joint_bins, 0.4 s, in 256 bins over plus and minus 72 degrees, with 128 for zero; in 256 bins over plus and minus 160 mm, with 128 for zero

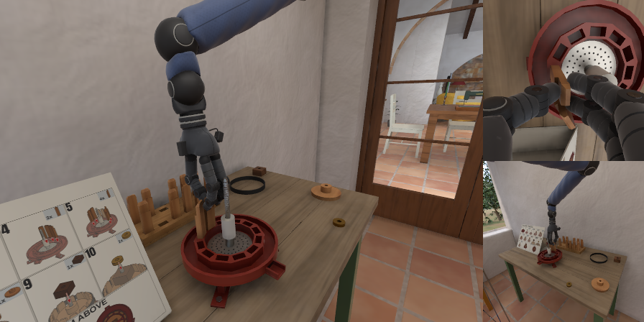R joints 85 48 -113 102 -66 -2 -13, 670 -321 157, -11 4 -99, -91 40 12, 5, tips 0 -15 176, 15 13 178, -15 13 179. Torso joints 927. Base. Camera 427 132 418, 30 -90 -31, -95 -30 -5

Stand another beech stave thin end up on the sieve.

133 129 127 131 126 131 130 40 128 120 128 128 136 128 128 137 128 126 128 128 128
